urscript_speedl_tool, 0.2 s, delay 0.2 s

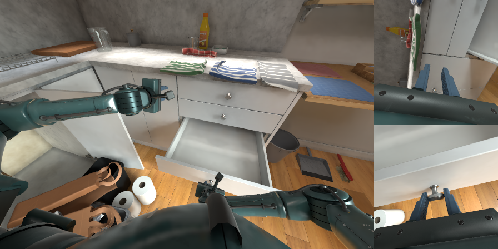R 114 623 250, 20 75 62, 95 1 -32, 34. L -93 248 474, 29 34 90, -11 94 -32, 26. Base. Head 12 42. Camera 1141, 0 67 74, 100 0 0

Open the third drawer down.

speedl(in_tool([0.000, 0.000, 0.000, 0.00, 0.00, 0.00]), a=5) # right
rq_move(254) # right
speedl(in_tool([0.000, 0.000, 0.000, 0.00, 0.00, 0.00]), a=5) # left
rq_move(194) # left
set_base([-0.050, 0.005, 0.00])
set_head([0.00, 0.00])
